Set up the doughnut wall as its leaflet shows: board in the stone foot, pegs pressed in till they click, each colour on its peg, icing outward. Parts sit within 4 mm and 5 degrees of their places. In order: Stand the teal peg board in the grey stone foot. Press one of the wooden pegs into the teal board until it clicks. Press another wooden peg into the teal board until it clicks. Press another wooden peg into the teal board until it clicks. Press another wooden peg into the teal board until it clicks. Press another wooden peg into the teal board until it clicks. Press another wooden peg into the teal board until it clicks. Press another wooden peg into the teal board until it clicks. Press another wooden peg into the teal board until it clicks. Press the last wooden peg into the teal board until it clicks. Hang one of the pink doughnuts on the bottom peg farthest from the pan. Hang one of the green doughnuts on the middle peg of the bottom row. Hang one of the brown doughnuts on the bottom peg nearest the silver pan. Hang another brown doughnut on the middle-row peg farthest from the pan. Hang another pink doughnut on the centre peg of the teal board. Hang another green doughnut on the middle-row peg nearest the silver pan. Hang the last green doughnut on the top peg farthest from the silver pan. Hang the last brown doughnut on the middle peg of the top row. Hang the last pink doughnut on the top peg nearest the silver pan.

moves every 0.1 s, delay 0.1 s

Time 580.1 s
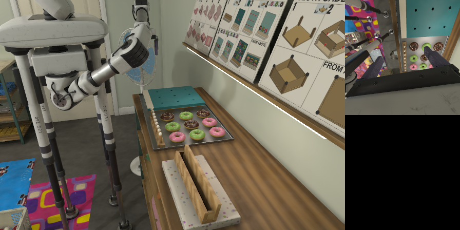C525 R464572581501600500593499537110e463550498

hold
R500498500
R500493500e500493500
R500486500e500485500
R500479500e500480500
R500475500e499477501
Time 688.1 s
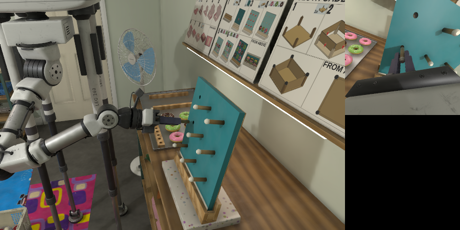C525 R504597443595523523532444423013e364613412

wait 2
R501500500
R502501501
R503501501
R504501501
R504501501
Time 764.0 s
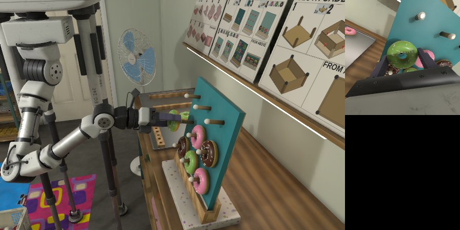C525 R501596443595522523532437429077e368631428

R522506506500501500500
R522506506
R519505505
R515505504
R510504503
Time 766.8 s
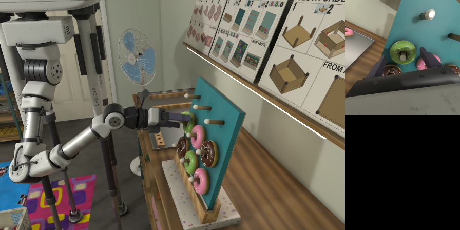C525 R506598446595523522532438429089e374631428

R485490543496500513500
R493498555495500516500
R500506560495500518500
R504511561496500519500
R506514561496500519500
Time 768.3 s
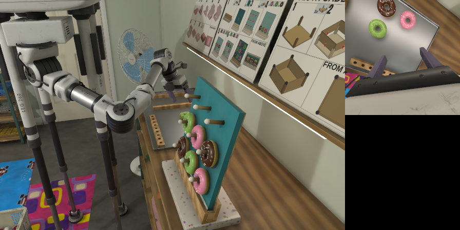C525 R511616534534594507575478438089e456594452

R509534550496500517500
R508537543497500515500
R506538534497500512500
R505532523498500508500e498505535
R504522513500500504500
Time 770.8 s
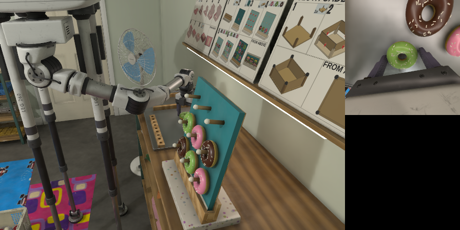C525 R517652562501600500578499438085e462596489

R500500500500500500497
R500500500500500500497
hold
hold
R500501500500500500497
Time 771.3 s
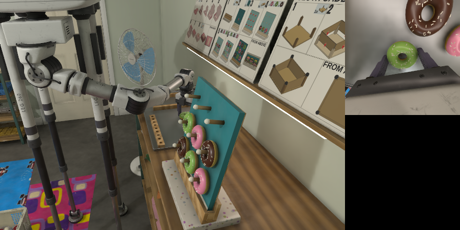C525 R517651562501600500578499438078e462596489

hold
R500500500
hold
hold
R500499500
R500494500
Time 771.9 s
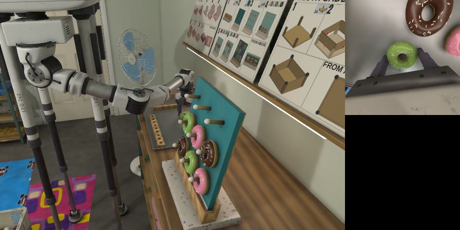C525 R517652562501600500578499438077e462596489

R500487499
R496477496
R491468490501500499500
R485464478501500496500e499501467
R481465466502500493500e497500451
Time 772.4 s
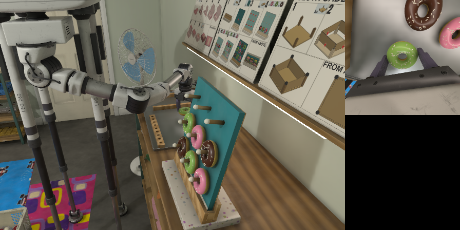C525 R514640559503600501578498438077e463594481

R480467457503500491500e495492439
R482469451503500489500e492482433
R484472447503500488500e485485434
R486474445503499488500
R488475444503499488500
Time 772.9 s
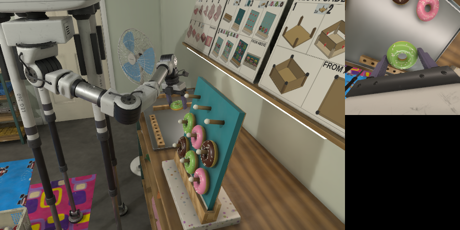C525 R505625537521598505577486438077e458589453

R490475444503500487500
R492475443503500487500
R493476442503500487500e452506449
R494476442504500487500e446509454
R495477442504500487500e442509459
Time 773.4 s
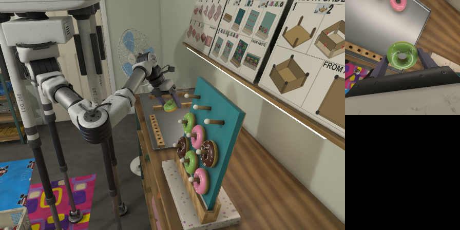C525 R498611506545589510572471437077e436590423

R496477442503500487500e439510465
R496477442503500487500e436513472
R497477442503500487500e436515480
R499477441503500487500e438517487
R500477441503500487500
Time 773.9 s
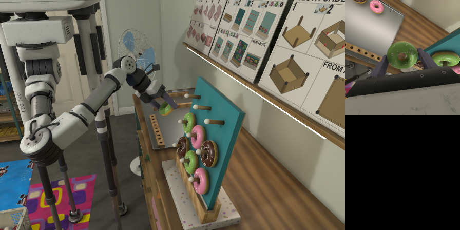C525 R495599474565575515563458435077e402596406

R500478441503500487500
R501478441503500487500
R503478440504500487500
R505479440504500486500e474517510
R507479440503500486500e483516509
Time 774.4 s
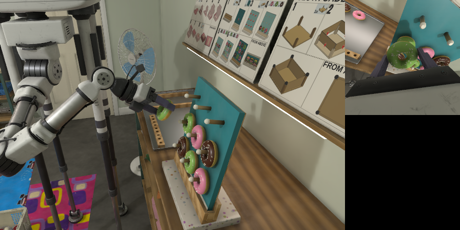C525 R494586442581556519552447433077e375604406

R511479441503500487500e493510506
R515480442503500487500
R522482446503500487500
R529485452503500488500
R536490466502500491500
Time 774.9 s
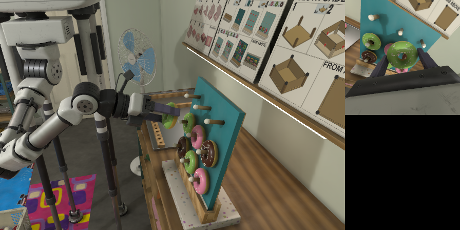C525 R502574407593530522537439430077e376608409

R539494479501500494500
R530498491
R517500498500501499500
R507500501500501499500
hold
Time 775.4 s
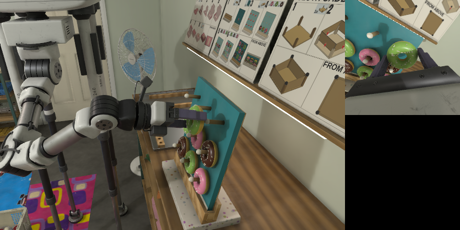C525 R515572398595523523532437429077e385605407

hold
hold
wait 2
R503501501
R506502502
R511504503
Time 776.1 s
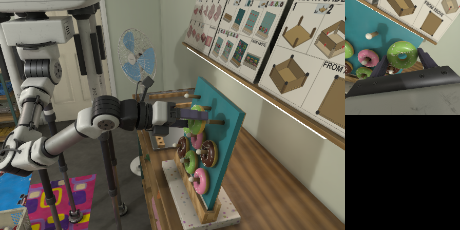C525 R516572399595522522532437429077e386606408

R516505504
R521505506500500501500
R524506507
R522506506500500500500
R518506505
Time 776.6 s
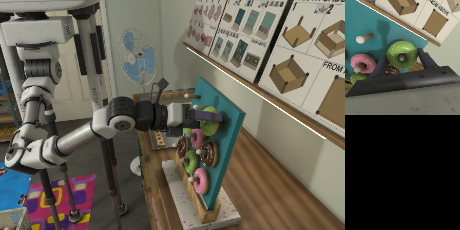C525 R527575402595523523533437429077e394603408

R511504503
R505503501
hold
R502502501
hold
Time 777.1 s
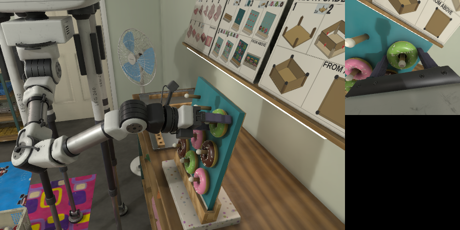C525 R531576402595522522532437429077e396603408

hold
R500500500500500500500
hold
hold
hold
R501500500500500500511
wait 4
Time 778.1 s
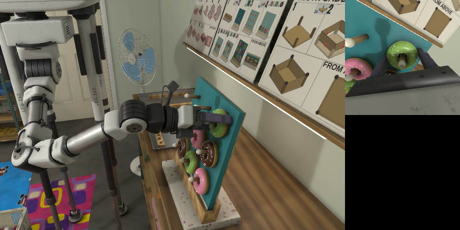C525 R531576402595522522532437429080e396603408

hold
R498500500
R494499499
R487498497500499501500
R476496495
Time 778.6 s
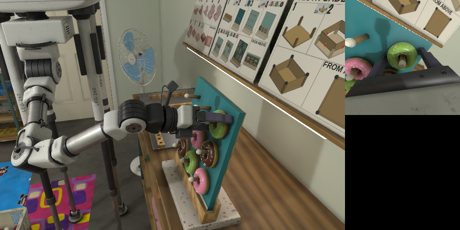C525 R530576402595522522532437429088e395604408

R465494495
R456496499500500502500
R452499508500499504500
R453503521500499506500
R458508535500498508500
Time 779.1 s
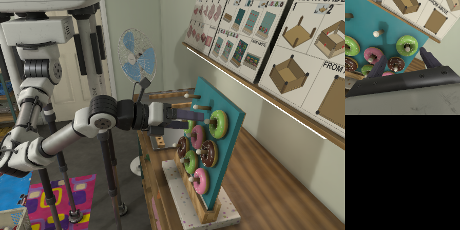C525 R510575402594526523534438429088e380607408

R468511547500498510500e479506504
R478513555500498511500
R487515560500498511500
R493516562500498510500
R498516563500498510500
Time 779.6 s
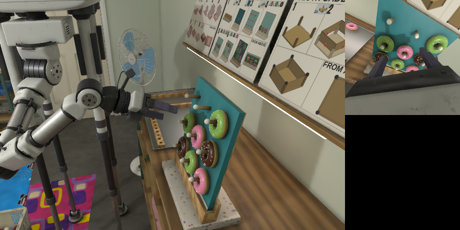C525 R496581428587541525546446430088e371609410

R501517562499498510500
R504517561499498510500e535492496
R506517560500498510500e542492499
R508518560500498510500e548490502
R509518560500498510500
